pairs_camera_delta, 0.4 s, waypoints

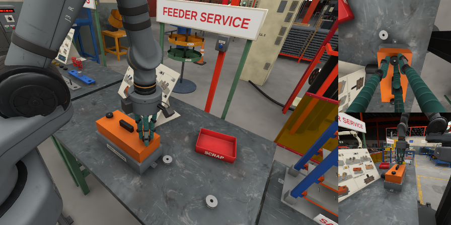R -83 91 586, -7 80 60, 12 60 -79, 28. Base. Camera 1385, 7 -80 -60

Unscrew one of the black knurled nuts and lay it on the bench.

position x=+0 y=+1 z=+0 rotation rx=-2.0 ry=+23.9 rz=+17.9 grip=+15 | base forward=+0 left=+0 turn_left=+0.0
